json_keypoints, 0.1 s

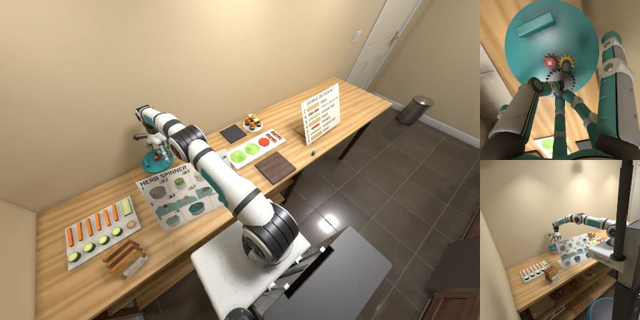R 795 125 994, -1 5 -100, 26 -96 -5, 11, tips 0 -15 146, 96 -32 142, 7 10 146, -8 11 146, -100 -32 140. Base. Camera 5 144 1740, 50 -36 -79, -59 -81 0
{"arm": {"points": [796.0, 118.9, 1113.9, 790.7, 139.8, 994.8, 798.8, 110.0, 993.2], "thumb": [0.0, -14.6, 146.1], "index": [96.1, -31.5, 142.3], "middle": [7.2, 9.6, 146.2], "ring": [-8.0, 11.2, 146.2], "little": [-99.9, -32.3, 140.1]}, "base": [0.0, 0.0, 0.000]}

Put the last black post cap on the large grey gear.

{"arm": {"points": [796.5, 117.3, 1113.7, 792.8, 134.1, 994.5, 798.0, 114.9, 993.3], "thumb": [-1.0, -2.6, 139.1], "index": [95.9, -31.4, 142.5], "middle": [2.7, 2.6, 141.9], "ring": [-1.2, 0.1, 139.2], "little": [-100.5, -32.5, 139.9]}, "base": [-0.1, 0.1, 0.000]}
